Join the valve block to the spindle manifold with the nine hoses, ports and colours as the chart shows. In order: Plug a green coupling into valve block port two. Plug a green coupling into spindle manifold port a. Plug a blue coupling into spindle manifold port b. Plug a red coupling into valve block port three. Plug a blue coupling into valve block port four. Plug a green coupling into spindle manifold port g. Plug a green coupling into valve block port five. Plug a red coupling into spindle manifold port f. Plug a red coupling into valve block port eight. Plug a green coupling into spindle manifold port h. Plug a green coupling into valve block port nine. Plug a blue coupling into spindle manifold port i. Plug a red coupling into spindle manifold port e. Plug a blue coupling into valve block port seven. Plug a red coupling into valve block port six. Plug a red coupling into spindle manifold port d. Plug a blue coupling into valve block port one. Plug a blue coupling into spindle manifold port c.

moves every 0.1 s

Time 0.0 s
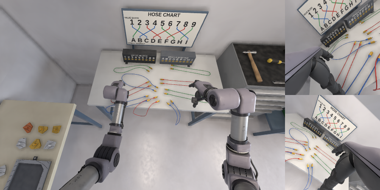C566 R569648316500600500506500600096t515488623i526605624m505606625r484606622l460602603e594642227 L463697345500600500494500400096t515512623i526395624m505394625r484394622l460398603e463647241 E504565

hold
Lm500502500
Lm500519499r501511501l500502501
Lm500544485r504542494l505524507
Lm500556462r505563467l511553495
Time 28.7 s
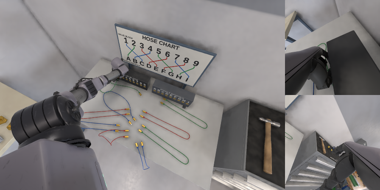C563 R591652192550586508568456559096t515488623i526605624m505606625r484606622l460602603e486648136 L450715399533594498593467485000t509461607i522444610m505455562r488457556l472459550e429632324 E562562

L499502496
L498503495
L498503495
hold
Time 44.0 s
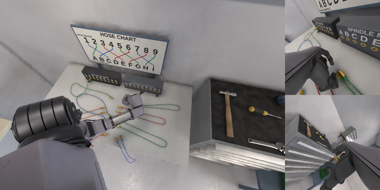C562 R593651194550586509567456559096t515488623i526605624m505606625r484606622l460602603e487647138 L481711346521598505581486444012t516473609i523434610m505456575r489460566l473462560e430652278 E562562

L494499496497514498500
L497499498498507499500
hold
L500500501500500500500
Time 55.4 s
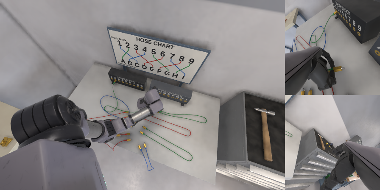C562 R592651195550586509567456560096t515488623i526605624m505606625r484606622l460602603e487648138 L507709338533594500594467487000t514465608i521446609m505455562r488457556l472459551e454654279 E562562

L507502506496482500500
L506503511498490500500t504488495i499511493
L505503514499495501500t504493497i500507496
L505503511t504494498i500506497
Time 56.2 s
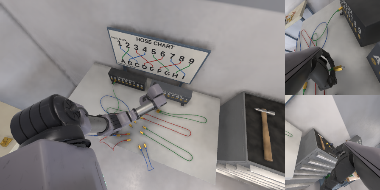C562 R591647193550586509567456559096t515488623i526605624m505606625r484606622l460602603e486644136 L510707342532595502595468500000t515466608i522446610m505455562r488457556l472459551e460649285 E562562

hold
hold
L501502504
L503504509500501499500
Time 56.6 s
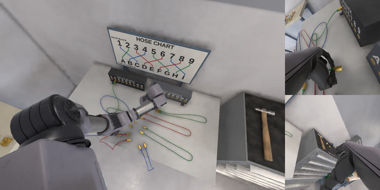C562 R592651195550586509567456560096t515488623i526605624m505606625r484606622l460602603e487648138 L511712345532595502595468501000t515465608i522446610m505455562r488457556l472459551e461652288 E562562

L505506516
L506508520500501499500
L508507523
L508504522501501500500t502492496i499508495
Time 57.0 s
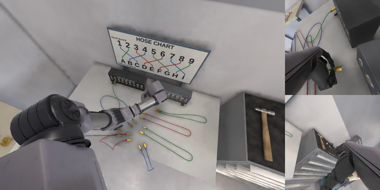C562 R592651195550586509567456560096t515488623i526605624m505606625r484606622l460602603e487648138 L514714353533594501594467499000t515465608i522446610m505455562r488457556l472459551e465650294 E562562

L506501516t503490496i499509494
L503500510t503489495i499511493
L501500505t503490496i499509494
L501500502t503494497i500506496
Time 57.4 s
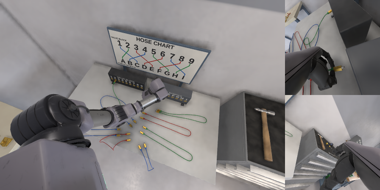C562 R591647193550586509567456559096t515488623i526605624m505606625r484606622l460602603e486644136 L514711355533594502594467498000t515465608i521446610m505455562r488457556l472459551e467644295 E562562

hold
hold
hold
hold
L501500502
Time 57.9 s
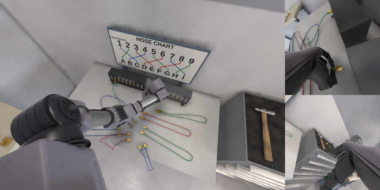C562 R592651195550586509567456560096t515488623i526605624m505606625r484606622l460602603e487648138 L515715357533594502594467498000t515466608i522445610m505455562r488457556l472459551e468648297 E562562

L502500505
L503499508
L503499510
L504499510500501500500
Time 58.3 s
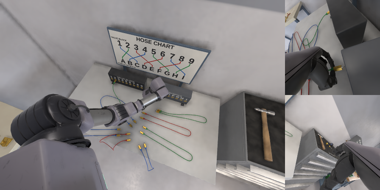C562 R592651195550586509567456560096t515488623i526605624m505606625r484606622l460602603e487648138 L516715359533594502594467499000t515466608i522445610m505455562r488457556l472459551e470647299 E562562

L504499509
L504499509
L503498509
L504497509t502492497i499508496
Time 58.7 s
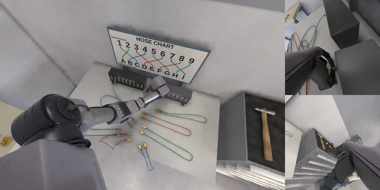C562 R592651195550586509567456560096t515488623i526605624m505606625r484606622l460602603e487647138 L517715363533595501595467498000t515465608i522445610m505455562r488457556l472459551e472645302 E562562

L504496509t502491496i499510494
Lt503490495i499511493
Lt504489495i499513492
Lt504488494i499514491
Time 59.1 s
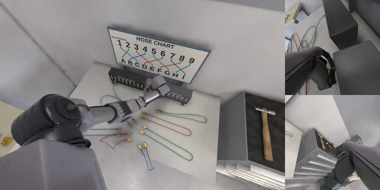C562 R591647193549586509567456560096t515488623i526605624m505606625r484606622l460602603e486644136 L517711361532595501595468498000t514464607i522445610m505455562r488457556l472459551e473641301 E562562

L504497507t505487494
hold
hold
L505496508t505486493i499517489
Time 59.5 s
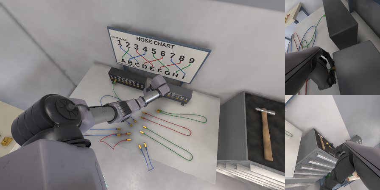C562 R591647193549586509567456560096t515488623i526605624m505606625r484606622l460602603e486644136 L517711361532595501595468498000t514463607i522445610m505455562r488457556l472459551e473640301 E562562

L505496509t506482490i499520486
L507495512i499520485
L509494515
L511492517t505482490
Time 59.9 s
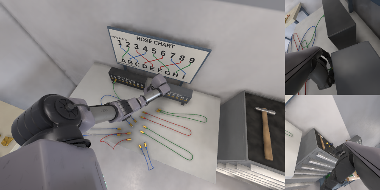C562 R590649195549587508567456559096t515488623i526605624m505606625r484606622l460602603e485645140 L517712366532595500595468498000t513463607i522445610m505455562r488457556l472459551e474641305 E562562

L511492518
L510492518
L510493517
L509494513
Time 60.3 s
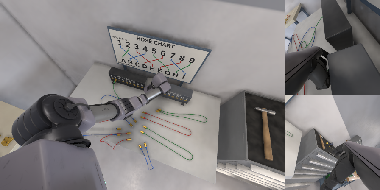C562 R591647193549587509567456560096t515488623i526605624m505606625r484606622l460602603e486644137 L518710365532595501595468498000t507461606i522445610m505455562r488457556l472459551e476638304 E562562

hold
hold
L507495509
L506496506
L504498502
